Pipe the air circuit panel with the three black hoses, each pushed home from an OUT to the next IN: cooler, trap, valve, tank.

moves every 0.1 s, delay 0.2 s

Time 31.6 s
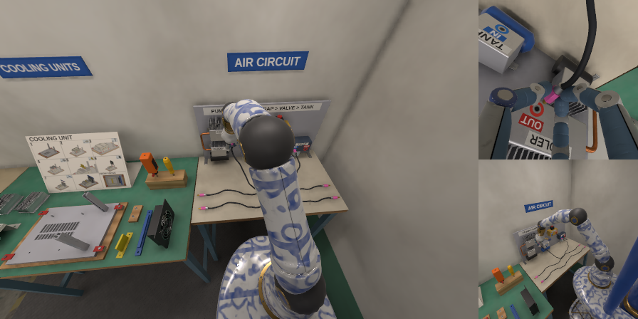C546 R492632401493592538402500481008t500483646i507507643m495508643e515548304

R499499511500501501500
R500500509500500504500
R500500508500500507500
R500499507
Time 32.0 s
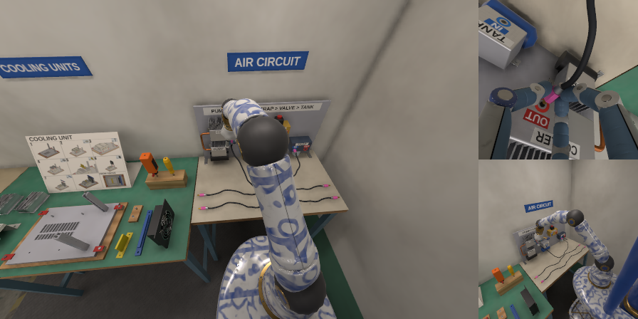C546 R491632406493593537402500482008t500483646i507507643m495508643e514550308

R500498507501500502500
R499499507503500501500t500526485i479485483m520483482
R500499508t500528482i476484479m522481478
R500499506502500500500t500531480i473482476m525479475
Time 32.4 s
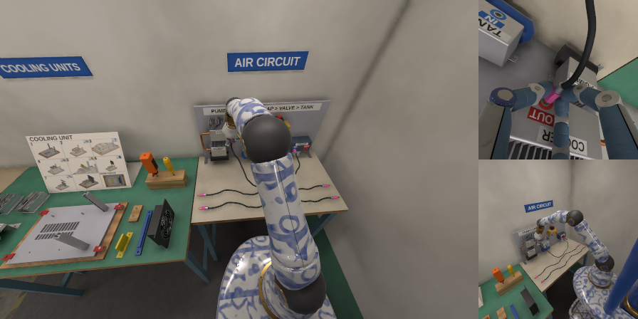C546 R491632409487592537402493482008t500483646i508507643m496508643e516551310

Rm524479475
Ri473482475
hold
hold
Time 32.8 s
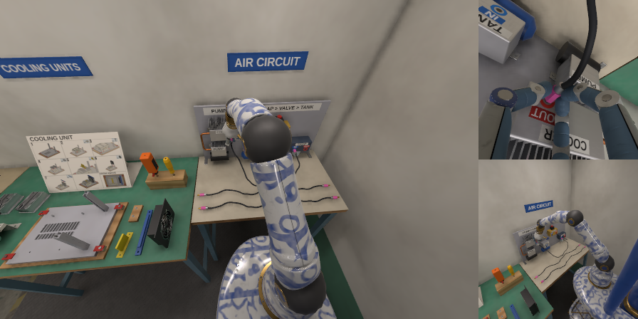C546 R491632410487591539402493482008t500484646i508507643m496508643e516551311

R500500502509501501500t500524486i478486483m520485482
R500501499517501502500t500509496i492495495m507494495
R500501497520501502500t500499500i500500501m499500500
R500502497519501501500t500499500i501500500m499500500
R499502497519501501500t500498500i501500500m498501500
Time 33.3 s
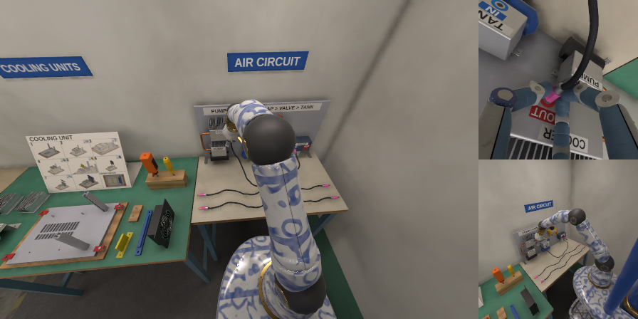C546 R491632410486584553402494482009t500483646i508508643m496509643e517547303

R499502497519501501500i502500500
R500502497519501501500t500495499i506502500m493503500
R500503497519501502500t500494499i510503502m489503502
R500503497519501502500i509503503m488502503
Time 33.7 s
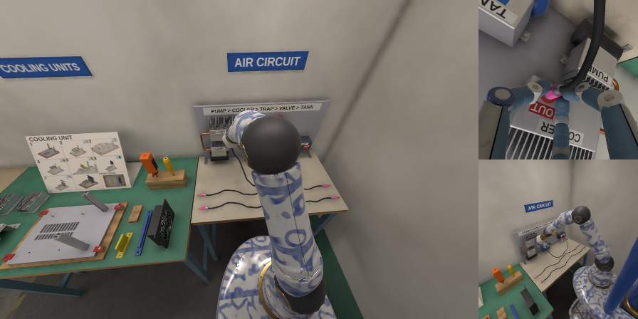C546 R491632409485565575402497483014t500480647i510509643m494510644e514545297

R500502497519502502500t500499500m491501502e486508504
R500502498520502501500i503501502
R500502499518501501500
R499501499511501501500m498500501
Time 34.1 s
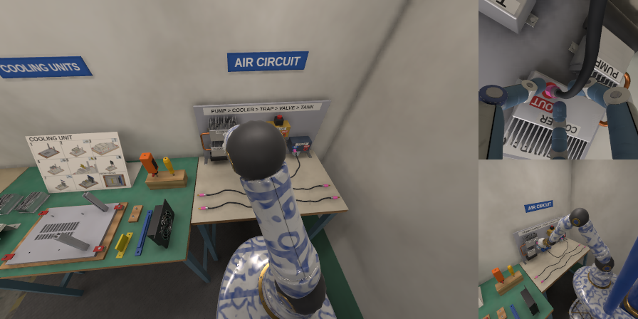C546 R491633408486540590401499485030t500475646i519512646m482512646e508548299

Ri501500500
R500499500501500500500
hold
R501501500t500502501i498498500m503498500
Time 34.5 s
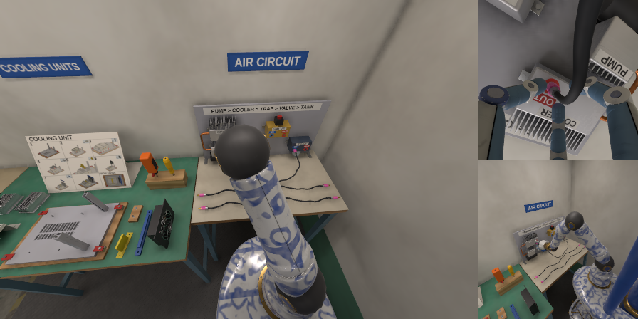C546 R491633408486528595401500486032t500476646i520512647m479512647e505550300

R503501500t500504501i496497500m505497500
R504502499t500504500
R503502499501500501500t500506500i496498500m505497500
R502501500t500506500i496498500m505497500
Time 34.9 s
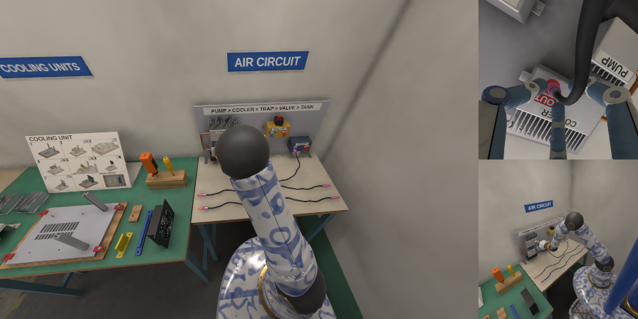C546 R491633408486528595401500485028t500477647i519511647m481511647e505550301

R501500501500500500500t500505500i496498500m505497500
Rt500505500i495498500m506497500
R500500501t500501500i495497500m501499499
R500500502i495497500
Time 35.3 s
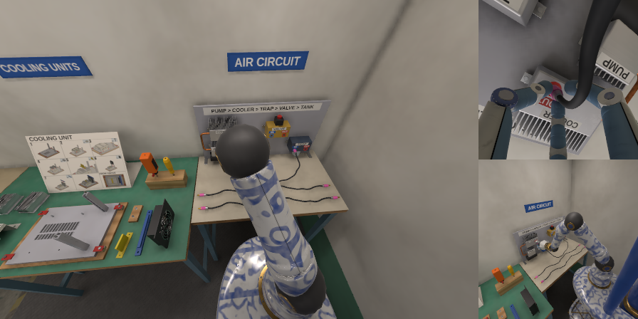C546 R492633408486527595401500485015t500484647i514508647m487508648e505550301

Rt500502499i499499499m503498498
R500500502t500512495i489493493m515491493
Rt500521489i478487484m526485483
R500499503t500527484i470483476m532481475
R500499506
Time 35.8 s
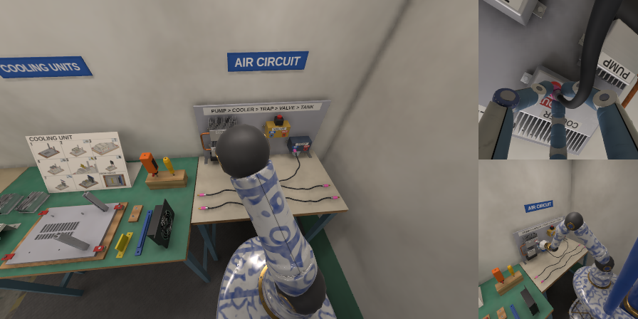C546 R492633408486527595401500485012t500485647i511506647m488507647e505550302

R500499509t500525484
R499498513
R499498517
R499498520
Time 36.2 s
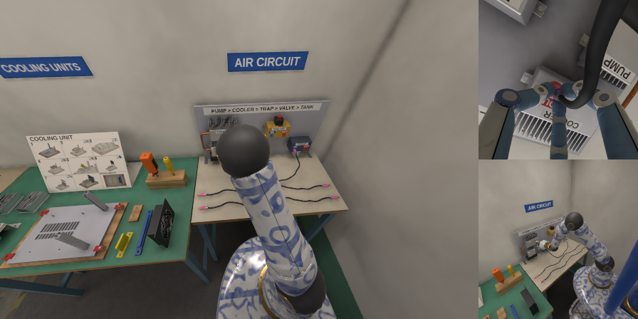C546 R492633409486527595401500485009t500487646i511506646m490508646e505551303

R499499522
R498500518
R499501515
R499501511
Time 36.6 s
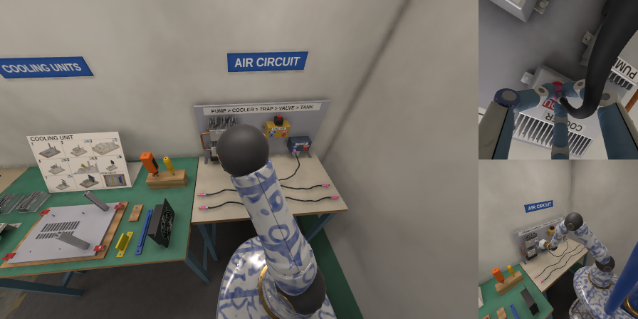C546 R492632412486527595401500485009t500489645i512507646m492509645e505551304

R499501507
R500501503
R500501500
R500501500
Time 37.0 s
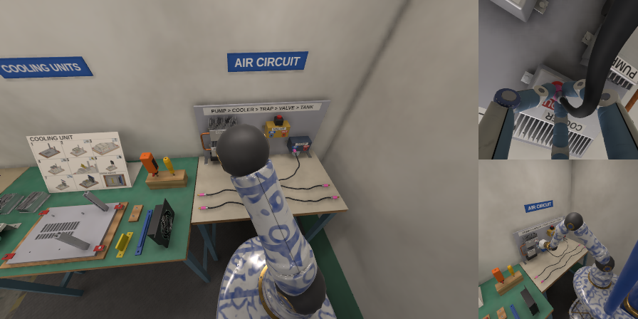C546 R492632411486527595401500485009t500488645i512507646m492509645e505551303

hold
hold
hold
hold
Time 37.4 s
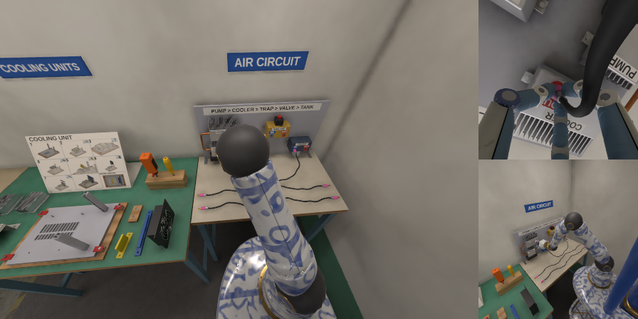C546 R492632410486527595401500485009t500488645i512507647m491509646e505551302

Rt500512494i483490490m516489490
R500501501t500501500i499500500m501500500
Rt500499500i501500500m499500500
R500501500499500500500t500499500i501501500m499500500
R500500496496500499500t500498499i501501499m499500499
R501499491492500498500t500498499i502501499m499501499
R502496484487500498500t500491500i507504500m492503500
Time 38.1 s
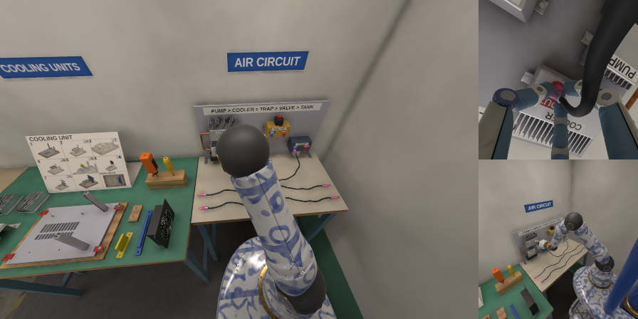C546 R492632410486527595401500485014t500486646i514508647m489510647e505551302

R502493478484499498500t500490501i508505500m488504500
R499486474488494497500m491502500
R494480474494488496500
R485475479496484495500m499499500
